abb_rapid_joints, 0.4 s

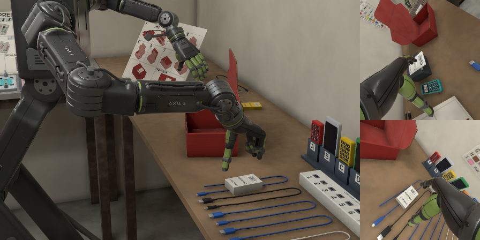R joints 54 62 -61 82 93 -51 -31, 533 -346 894, -1 0 -100, 76 65 -1, 96, tips 15 -13 123, 24 106 124, 6 106 125, -10 40 66, -21 39 59. L joints 45 84 -61 109 99 -41 -53, 424 353 918, 21 13 -97, -44 90 2, 96, tips 15 28 113, 21 -122 113, 4 -124 113, -13 -125 110, -29 -121 89. Torso joints 457. Base. Camera 356 -1595 1471, 2 94 -35, 100 -2 -1
T_ROB_R: MoveAbsJ [54.0,61.8,-61.2,81.8,93.0,-51.5,-31.3], vmax, fine, tool0;
T_ROB_R: g_MoveTo 96.0;
T_ROB_R: Set_thumb [14.6,-12.6,122.8];
T_ROB_R: Set_index [23.6,105.9,124.2];
T_ROB_R: Set_middle [6.2,106.1,125.2];
T_ROB_R: Set_ring [-9.8,40.3,65.9];
T_ROB_R: Set_little [-21.0,39.1,59.3];
T_ROB_L: MoveAbsJ [45.0,83.9,-61.2,109.4,98.9,-41.3,-53.4], vmax, fine, tool0;
T_ROB_L: g_MoveTo 96.0;
T_ROB_L: Set_thumb [15.2,28.5,113.0];
T_ROB_L: Set_index [21.0,-122.4,112.9];
T_ROB_L: Set_middle [4.0,-123.9,113.0];
T_ROB_L: Set_ring [-12.6,-124.8,109.9];
T_ROB_L: Set_little [-29.3,-120.6,88.5];
Set_torso [457.0];
Set_base [0.0,0.0,0.0];

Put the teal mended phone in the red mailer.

T_ROB_R: MoveAbsJ [53.8,61.6,-63.7,88.0,78.7,-46.5,-7.8], vmax, fine, tool0;
T_ROB_R: Set_thumb [14.7,-12.4,122.4];
T_ROB_R: Set_index [23.5,104.9,124.3];
T_ROB_R: Set_middle [6.1,106.3,125.1];
T_ROB_R: Set_ring [-9.8,40.4,65.4];
T_ROB_R: Set_little [-21.6,38.9,59.3];
T_ROB_L: MoveAbsJ [44.0,83.7,-62.1,111.1,83.9,-35.8,-25.6], vmax, fine, tool0;
T_ROB_L: Set_thumb [15.3,30.8,112.0];
T_ROB_L: Set_index [21.0,-123.7,111.9];
T_ROB_L: Set_middle [4.0,-124.1,113.7];
T_ROB_L: Set_little [-29.1,-120.6,88.6];
